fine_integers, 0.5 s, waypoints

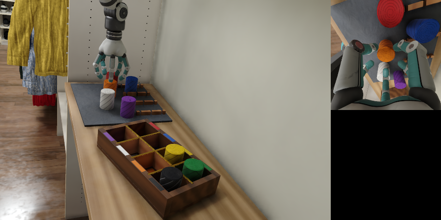R 522 363 104, 1 0 -100, 49 -87 0, 67, tips 0 -41 147, 39 -12 147, 25 33 146, -25 33 147, -39 -13 147. Base. Camera 358 -755 503, 32 85 -42, 95 -28 16
52160,36300,10354,30368,8023,83,6668,0,-4124,14679,3900,-1249,14680,2463,3332,14643,-2452,3329,14681,-3922,-1260,14703,0,0,0

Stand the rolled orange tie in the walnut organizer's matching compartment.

52195,36188,8710,30368,8019,83,6668,0,-4026,14678,3803,-1205,14678,2449,3306,14722,-2358,3231,14679,-3787,-1217,14706,-18,-23,0
